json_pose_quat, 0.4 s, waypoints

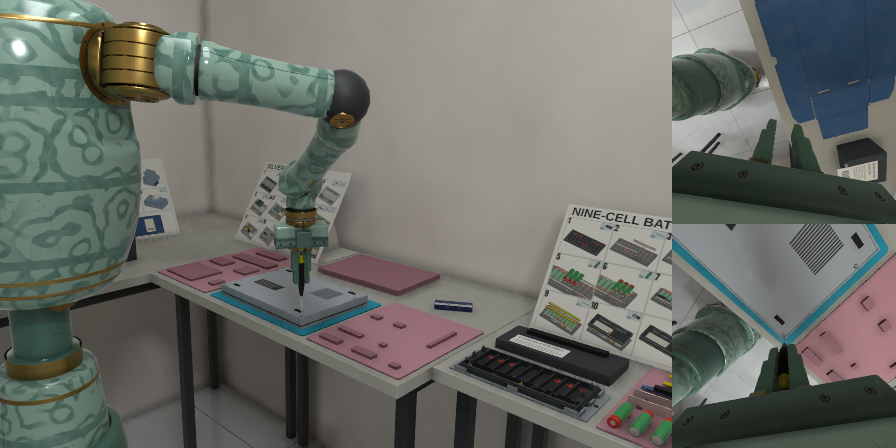R 391 -316 118, 1 1 -100, 61 -79 0, 12. L 264 387 199, 1 0 -100, 76 64 1, 22. Base. Camera -633 -884 506, 88 42 -22, 43 -90 1
{"right": {"position": [0.391, -0.316, 0.118], "rotation": [0.000, -0.947, -0.321, -0.008], "gripper": 0.012}, "left": {"position": [0.264, 0.387, 0.199], "rotation": [0.003, 0.421, 0.907, 0.002], "gripper": 0.022}, "base": [0.000, 0.000, 0.000]}

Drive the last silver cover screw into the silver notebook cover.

{"right": {"position": [0.391, -0.319, 0.118], "rotation": [0.002, -0.990, 0.143, -0.014], "gripper": 0.000}, "left": {"position": [0.265, 0.386, 0.199]}}
